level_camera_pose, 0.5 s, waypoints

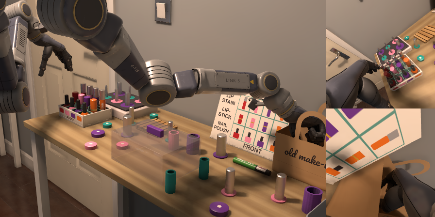R 420 469 990, 24 88 -42, 90 -4 43, 13, tips 15 27 124, 15 67 126, 6 44 70, -10 41 63, -21 38 57. L -379 347 1381, 0 100 0, -70 0 -71, 96, tips 15 12 123, 21 -106 124, 4 -106 125, -13 -107 122, -28 -104 102. Base. Camera 539, 1 33 94, 100 -2 0
R605617498524588458590496543013t500500500i500500500m500500500r500500500l500500500 L405587595500600500430500429096t500500500i500500500m500500500r500500500l500500500 B500500500

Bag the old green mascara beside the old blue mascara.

R597578499524590464587497550013i499501499m500500505r500500502l500501502
